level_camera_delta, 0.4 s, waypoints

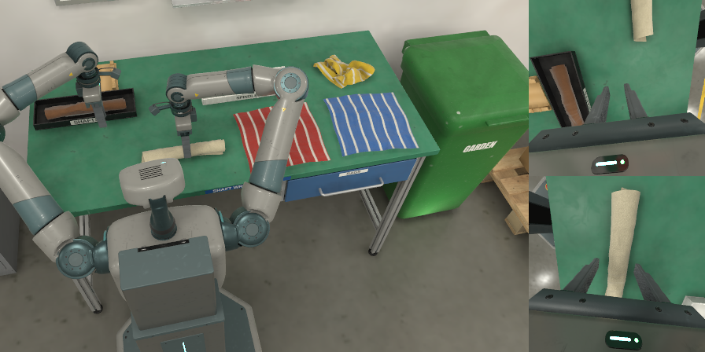R -207 1282 1096, 1 100 0, -21 0 98, 81. L -481 1204 1129, 1 100 0, 24 0 -97, 34. Base. Camera 2195, 4 80 60, 100 -5 0

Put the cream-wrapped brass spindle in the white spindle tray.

R499538504500498501500
